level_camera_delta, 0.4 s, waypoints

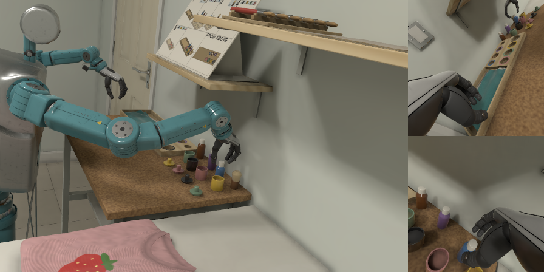R 131 475 1199, -14 96 22, 83 0 56, 46, tips 15 16 124, 21 77 125, 4 77 125. L -354 441 1732, 18 98 0, -98 18 3, 23, tips 15 -28 124, 21 -65 125, 4 -66 125. Base. Camera 563, 5 32 95, 99 -15 0

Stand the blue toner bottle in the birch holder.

R501533500500496500500t500500500i500499501m500500500 L500500500500500500501t500500500i500500500m500499500 B500500500
